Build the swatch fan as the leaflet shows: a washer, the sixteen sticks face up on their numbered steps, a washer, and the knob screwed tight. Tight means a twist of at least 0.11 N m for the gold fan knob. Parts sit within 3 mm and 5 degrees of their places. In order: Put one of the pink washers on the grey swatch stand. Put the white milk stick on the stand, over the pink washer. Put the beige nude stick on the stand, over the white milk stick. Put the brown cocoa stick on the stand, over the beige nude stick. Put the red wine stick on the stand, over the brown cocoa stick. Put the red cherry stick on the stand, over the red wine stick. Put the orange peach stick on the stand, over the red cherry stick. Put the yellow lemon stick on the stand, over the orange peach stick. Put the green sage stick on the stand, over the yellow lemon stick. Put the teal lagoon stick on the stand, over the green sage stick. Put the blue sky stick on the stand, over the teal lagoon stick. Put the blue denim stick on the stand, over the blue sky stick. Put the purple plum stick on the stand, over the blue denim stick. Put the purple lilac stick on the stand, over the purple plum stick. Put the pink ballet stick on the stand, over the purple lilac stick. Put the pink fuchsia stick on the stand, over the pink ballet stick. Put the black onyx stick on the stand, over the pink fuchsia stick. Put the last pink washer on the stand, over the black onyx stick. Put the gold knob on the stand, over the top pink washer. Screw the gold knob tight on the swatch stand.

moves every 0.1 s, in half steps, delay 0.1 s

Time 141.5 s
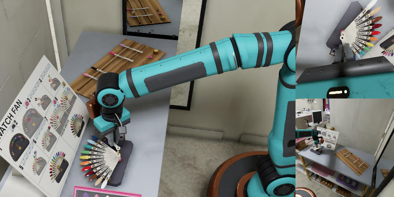C541 R478721446500600500422500438008

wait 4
R502498501
hold
hold
R502498501
R502500501
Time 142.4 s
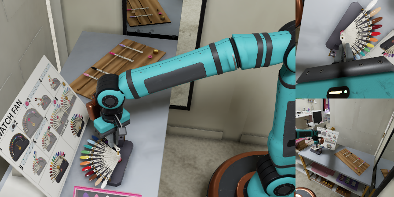C541 R478722446500600500422500438008

R502504501
R502510501
R503514500
R503520500
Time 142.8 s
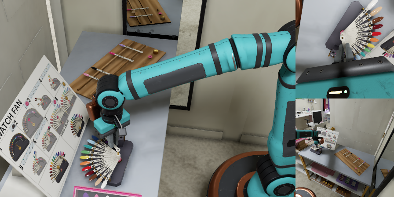C541 R478723447500600500422500438008

R503526500
R502528501
R500522500
R500516500
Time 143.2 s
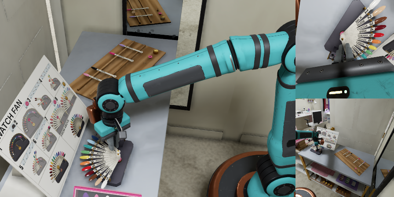C541 R478727447500600500422500438008

hold
hold
R503500500
hold
R503500500500500500510
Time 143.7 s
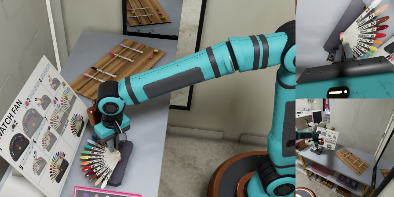C541 R478728447500600500422500438008

R503500500500500500507
hold
hold
R500490500
